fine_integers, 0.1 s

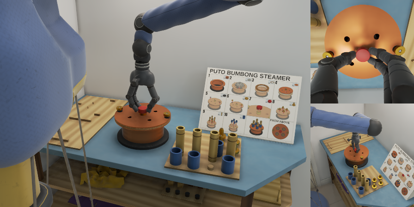R 586 -281 145, 0 -1 -100, 33 94 -1, 32, tips 0 -28 176, 15 27 177, -15 26 178. Base. Camera -616 -450 696, 91 9 -40, 10 -100 0
58633,-28074,14534,5301,30952,-89,3205,0,-2811,17608,1517,2677,17718,-1517,2611,17773,0,0,0

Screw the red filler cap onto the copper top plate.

58547,-28005,14505,11457,29270,-72,1728,0,-1560,17224,1517,1836,17505,-1517,1554,17438,0,4,2
